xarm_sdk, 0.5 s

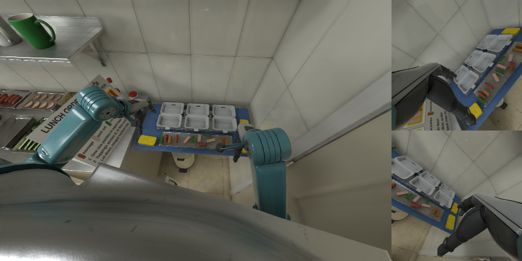R 340 -69 313, 0 0 -100, 100 0 0, 93, tips 15 -12 123, 19 106 124, 4 86 123. L 354 311 305, 0 0 -100, -100 0 0, 96, tips 15 12 123, 21 -106 124, 4 -106 125. Base. Head 16 57. Camera 84 19 745, 53 15 -84, 27 -96 0
right.set_servo_cartesian([339.8, -68.9, 313.1, 180.0, 0.0, 90.0])
right.set_gripper_position(821)
right.move_thumb(15.1, -12.0, 123.1)
right.move_index(19.4, 105.5, 124.2)
right.move_middle(3.9, 86.0, 123.2)
left.set_servo_cartesian([354.0, 310.8, 305.2, -180.0, 0.0, -90.0])
left.set_gripper_position(850)
left.move_thumb(15.1, 12.0, 123.1)
left.move_index(21.2, -105.7, 124.2)
left.move_middle(4.1, -106.2, 125.3)
base.move(0.0, 0.0, 0.0)
head.move(15.8, 56.7)

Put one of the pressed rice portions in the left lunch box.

right.set_gripper_position(637)
right.move_thumb(15.0, -12.0, 123.1)
right.move_index(15.9, 105.6, 124.2)
right.move_middle(6.6, 42.5, 75.5)
left.set_servo_cartesian([354.1, 310.8, 305.2, -180.0, 0.0, -90.0])
